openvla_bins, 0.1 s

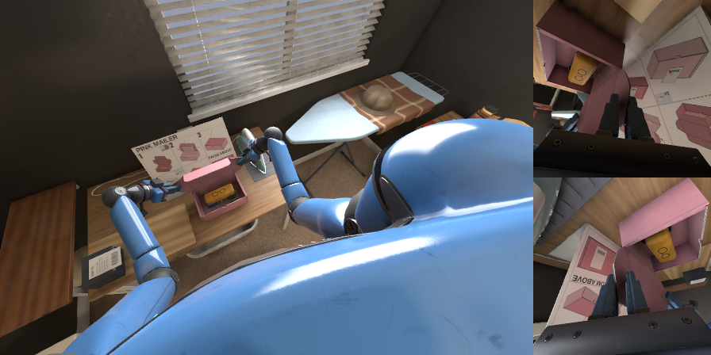R -127 -79 857, -68 39 62, 3 86 -51, 17. L -399 42 783, 41 -10 91, -80 -52 31, 14. Base. Camera 861, 0 -51 -86

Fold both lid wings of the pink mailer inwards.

129 130 127 128 133 141 30 130 130 127 130 121 116 36 128 128 128
